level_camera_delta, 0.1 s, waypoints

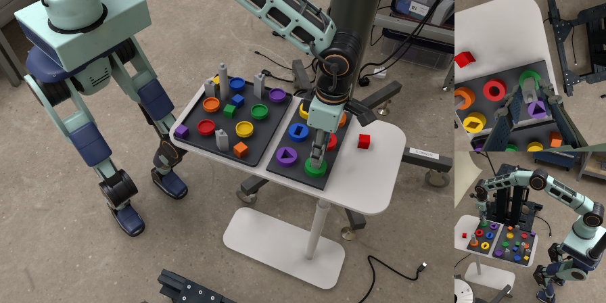R 176 728 557, 0 100 0, -44 0 -90, 33. Base. Camera 1519, -4 79 61, 100 6 0

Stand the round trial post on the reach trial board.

R500485500 B500500500
